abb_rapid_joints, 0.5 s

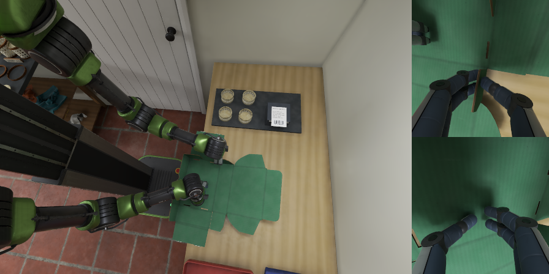R joints -27 2 83 -20 -91 -61, 448 -33 823, 9 34 -94, -2 94 34, 11, tips 0 -14 144, 12 14 146, -12 14 146. L joints -15 8 84 -26 -95 -79, 511 121 873, 3 -25 -97, 6 97 -24, 0, tips 0 7 145, 12 -8 146, -12 -7 146. Torso joints 752. Base. Camera 565 -126 1881, -13 33 -93, 99 15 -9
T_ROB_R: MoveAbsJ [-27.0,2.2,83.2,-19.9,-90.5,-60.7], vmax, fine, tool0;
T_ROB_R: g_MoveTo 11.1;
T_ROB_R: Set_thumb [0.0,-13.8,144.1];
T_ROB_R: Set_index [11.5,14.5,146.5];
T_ROB_R: Set_middle [-11.5,14.5,146.5];
T_ROB_L: MoveAbsJ [-15.2,8.2,84.4,-25.9,-95.4,-78.7], vmax, fine, tool0;
T_ROB_L: g_MoveTo 0.0;
T_ROB_L: Set_thumb [0.0,7.4,144.9];
T_ROB_L: Set_index [11.5,-7.6,146.3];
T_ROB_L: Set_middle [-11.5,-7.5,146.0];
Set_torso [752.5];
Set_base [0.0,0.0,0.0];

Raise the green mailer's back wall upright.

T_ROB_R: MoveAbsJ [-26.9,2.1,81.0,-19.8,-88.4,-60.2], vmax, fine, tool0;
T_ROB_R: g_MoveTo 42.5;
T_ROB_R: Set_thumb [0.0,-44.1,149.6];
T_ROB_R: Set_index [11.5,14.5,146.6];
T_ROB_R: Set_middle [-11.5,14.5,146.6];
T_ROB_L: MoveAbsJ [-18.6,0.4,90.6,-25.4,-95.4,-65.6], vmax, fine, tool0;
T_ROB_L: Set_thumb [0.0,-6.5,137.9];
T_ROB_L: Set_index [11.5,3.0,141.6];
T_ROB_L: Set_middle [-11.5,3.1,141.6];
Set_torso [751.3];
Set_base [-0.1,-0.1,0.0];
